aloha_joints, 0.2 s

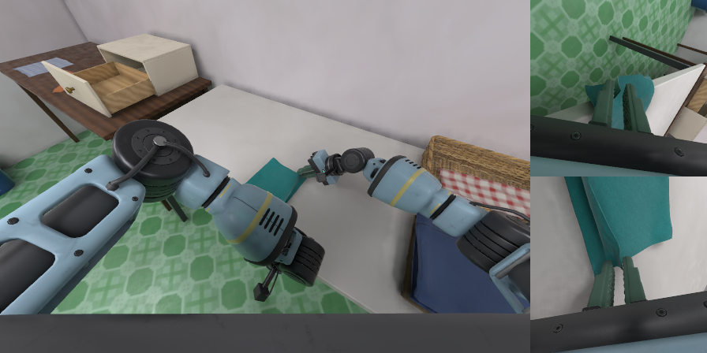R joints 82 35 -67 75 84 -43 59, 648 -139 22, 38 59 -71, 39 59 71, 12. L joints 115 -11 -126 102 74 -101 84, 383 53 23, 40 60 -70, 38 58 72, 13. Torso joints 404. Base. Head 0 50. Camera 191 0 545, 64 0 -77, 0 -100 0
[2.001, -0.187, -2.201, 1.777, 1.288, -1.768, 1.472, 0.12, 1.423, 0.607, -1.172, 1.307, 1.472, -0.747, 1.021, 0.11, 0.404, 0.000, 0.000, 0.000, -0.002, 0.872]

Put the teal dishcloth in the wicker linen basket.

[1.995, -0.203, -2.194, 1.764, 1.295, -1.776, 1.475, 0.12, 1.413, 0.632, -1.168, 1.335, 1.474, -0.746, 1.023, 0.11, 0.404, 0.000, 0.000, 0.000, -0.002, 0.872]
